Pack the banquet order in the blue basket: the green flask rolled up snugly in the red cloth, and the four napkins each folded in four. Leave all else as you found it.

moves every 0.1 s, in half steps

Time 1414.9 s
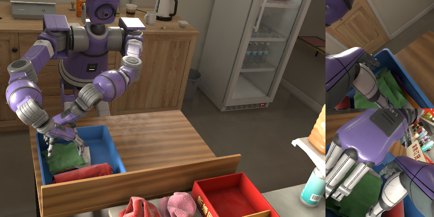C531 R441709496506600496593496538092t515493624i521601625m504600625r488600622e387663552 L433709518501600502595498533092t515507624i521400625m504400625r488399621e491658587

R500498500t500495499i500505499m500506500r500506500 L503486503499498502500t500505499i500495499m500495500r500494500
R500492500t500494499r500507500 L508462507496494502500m500494500
R500486500 L515446510494490500500i500496499
R500484500 L519446514493490499500
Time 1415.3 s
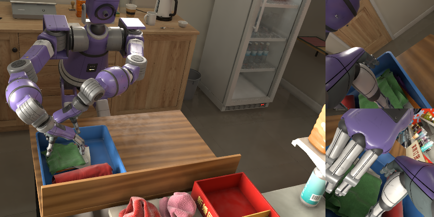C531 R441708496506600496593496538096t515488623i521606624m504606625r488607622e387662551 L435703519501600500593500536096t515512623i521394624m504394625r488394622e497655588

R500486500501502498500 L527452518496490499500
R502488501 L535458520497488500500
R500488503 L544462522498486499500e562468517
R500488503501502498500e494490500 L550464525498488499500e567464521
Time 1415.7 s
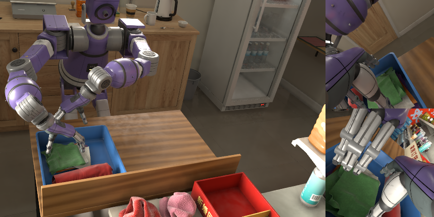C531 R441705497506600496593496537096t515488623i521606624m504606625r488607622e386662551 L441694523502600497590500544096t515512623i521394624m504394625r488394621e510649590

R500490503 L551468526500488500500
R500492503501502498500 L553474525502486501500
R499498504503502500500 L551482523505484504500
R496496505503502500500 L553480522509482508500
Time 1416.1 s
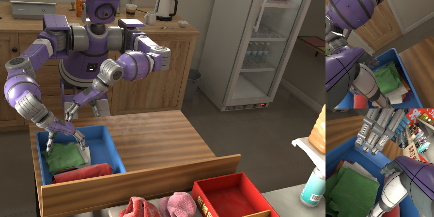C531 R441703497507600497593494535096t515488623i521606624m504606625r488607622e385660552 L452688528501600497585501553096t515512623i521394624m504394625r488394621e522644596

R496494507503502500500 L554480523511482512500
R496496510503504500500 L556482524512482513500
R496496510504504501500 L557484526514482512500e551492536
R496498510506502500500 L556484524512482510500
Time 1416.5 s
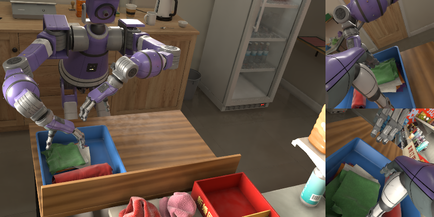C531 R441702499507600499594494533096t515488623i521606624m504606625r488607622e382661552 L463684534492600505577503564096t515512623i521394624m504394625r488394621e533644603

R495496512504502498500 L557484523512482510500
R495496515503504500500 L557484526512482510500
R494498516503504500500 L557488526512482510500
R494498516503502500500 L557488526511480512500
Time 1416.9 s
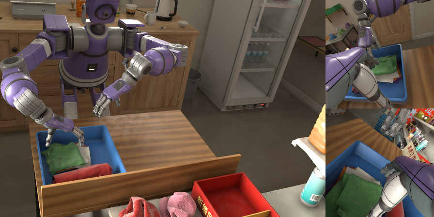C531 R440702502507600502595493531096t515488623i521606624m504606625r488607622e378662553 L475681539484598511568503574096t515512623i521394624m504394625r488394621e542644611

R494498516503502500500 L559492527512482510500
R494498516504502501500 L559492527512482510500e537498546
R493500518506504500500 L557494529514482512500
R493500518 L556494527512480513500
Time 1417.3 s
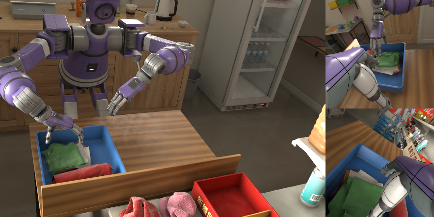C531 R438701506507600504595492529096t515488623i521606624m504606625r488607622e374662554 L486679545474595516557502582096t515512623i521394624m504394625r488394621e550644620

R493500518504504498500 L554500529511482509500
R494500516504504498500 L553500530506482505500
R494500519506506500500 L551500533503482503500
R493500520506506500500 L551500536502482501500
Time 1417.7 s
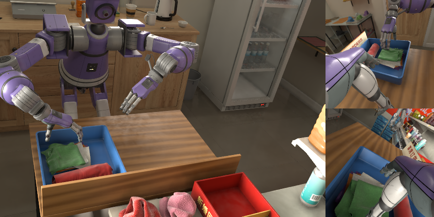C531 R437702509508599507596491525096t515488623i521606624m504606625r488607622e370663556 L497679551467593517545500589096t515512623i521394624m504394625r488394621e557646631

R493500520504506498500 L549500538500482500500e525494559
R492502522505506497500 L550500540500482500500
R492502525507506498500 L547500541500482500500
R492502525506506500500 L546500542500482500500
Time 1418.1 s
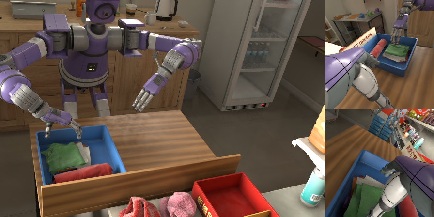C531 R436702514510599510597488521096t515488623i521606624m504606625r488607622e364664559 L507679559464593512533500594096t515512623i521394624m504394625r488394621e562646644

R492502525506506500500 L546500545501482498500
R491502526507506498500e473496513 L543500545501482498500
R491504526505506497500 L543500548500482500500
R491504526504506498500 L543500548500482500500
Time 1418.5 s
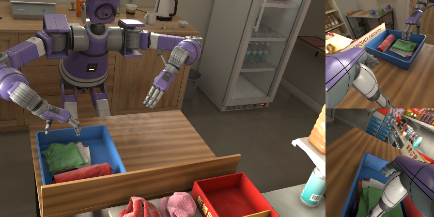C531 R434702520511598514598487516096t515488623i521606624m504606625r488607622e359664562 L516679569464593507520500598096t515512623i521394624m504394625r488394621e565647658

R493504523504504498500 L534498537500486500500
L517500520
hold
hold
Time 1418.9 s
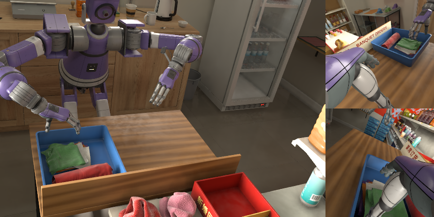C531 R433703523512598515598486514096t515488623i521606624m504606625r488607622e356664563 L521679574463593505514501599096t515512623i521394624m504394625r488394621e565648665

R500500500
hold
hold
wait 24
R497514503
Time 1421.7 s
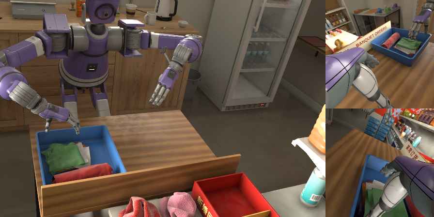C531 R433703523512598515598486514096t515488623i521606624m504606625r488607622e356664563 L520679573463593505514500599096t515512623i521394624m504394625r488394621e565648665

R496530507500498497500
R495538509501496496500
R496534507502496494500
R496530505501498496500
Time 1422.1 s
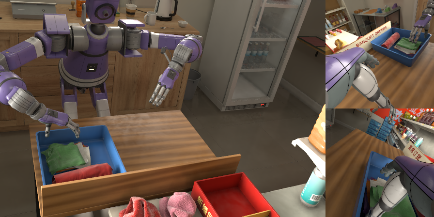C531 R432710524515597517597482516096t515488623i521606624m504606625r488607622e355667565 L520679573463593505514500599096t515512623i521394624m504394625r488394621e565648665

R497528503501498496500
R499524502
R500524500
R500522500
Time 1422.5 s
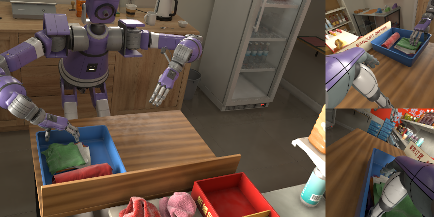C531 R432715525516597517597481517096t515488623i521606624m504606625r488607622e355669565 L520679573463593505514500599096t515512623i521394624m504394625r488394621e565648665

R500520500
R500518500
R500514500
R502510501
